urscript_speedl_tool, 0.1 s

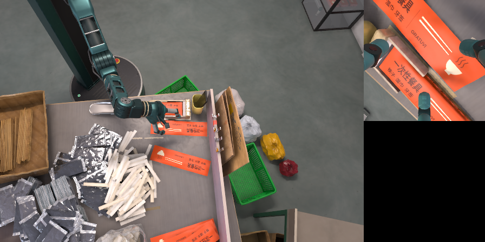R -17 1034 436, 41 91 8, -89 42 -17, 96, tips 0 -57 153, 49 28 153, -49 28 153. Camera 1862, 5 92 38, 100 -5 0

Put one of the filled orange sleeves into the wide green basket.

speedl(in_tool([0.020, 0.042, 0.054, 0.00, 0.00, 0.00]), a=5)
rq_move(89)
set_thumb([0.000, 0.000, 0.000])
set_index([0.000, 0.000, 0.000])
set_middle([0.000, 0.000, 0.000])
